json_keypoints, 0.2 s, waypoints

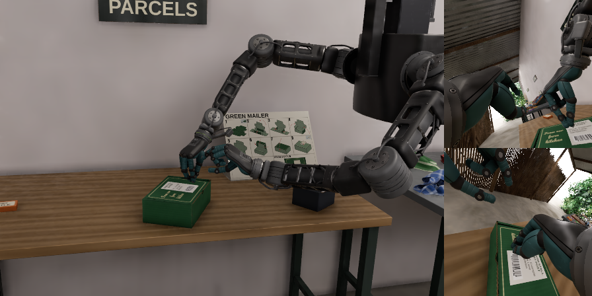R 638 -142 127, 7 13 -99, 80 59 13, 0, tips 16 43 124, 23 51 126, 5 48 124, -10 43 56. L 605 -39 209, 82 -42 -40, -44 0 -90, 19, tips 15 -23 124, 15 -70 125, 6 -44 74, -10 -41 66. Base. Camera 885 1236 597, -24 -94 -25, -97 24 3
{"right": {"points": [630.1, -157.7, 245.2, 630.1, -147.5, 125.2, 646.0, -135.7, 127.9], "thumb": [15.5, 43.0, 123.7], "index": [23.2, 50.6, 125.8], "middle": [5.4, 48.0, 124.4], "ring": [-10.2, 43.0, 55.7]}, "left": {"points": [507.4, 10.8, 256.6, 596.8, -39.1, 191.2, 613.8, -39.3, 225.9], "thumb": [15.3, -23.3, 124.0], "index": [15.5, -70.0, 125.4], "middle": [6.2, -43.9, 73.9], "ring": [-10.0, -40.6, 65.8]}, "base": [0.0, 0.0, 0.000]}

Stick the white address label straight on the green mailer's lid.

{"right": {"points": [617.3, -192.0, 271.1, 615.2, -184.1, 150.5, 637.3, -166.8, 154.6], "thumb": [15.5, 29.0, 124.7], "index": [24.2, 63.6, 126.8], "middle": [6.4, 65.0, 126.4], "ring": [-10.2, 42.0, 60.7]}, "left": {"points": [507.4, 10.5, 256.5, 596.7, -39.4, 190.8, 613.9, -39.5, 226.1], "thumb": [15.2, -23.1, 123.8], "index": [15.4, -70.2, 125.4], "middle": [6.2, -43.9, 74.0], "ring": [-10.0, -40.6, 65.9]}, "base": [-0.1, 0.0, 0.000]}
